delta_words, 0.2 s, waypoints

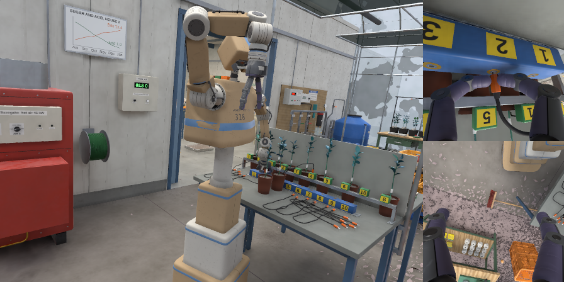R 141 43 954, 0 100 0, 52 0 86, 126, tips 0 -74 146, 0 74 147. L 450 568 1962, 25 75 61, -91 -3 41, 7, tips 0 13 131, 0 -11 129. Base. Camera 625, 2 18 98, 100 -9 0

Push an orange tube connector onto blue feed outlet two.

R right 1 up 1 away 2 tipaway 0 L right 1 up 1 tipaway 0 close 2t500502500i500500500 B500500499
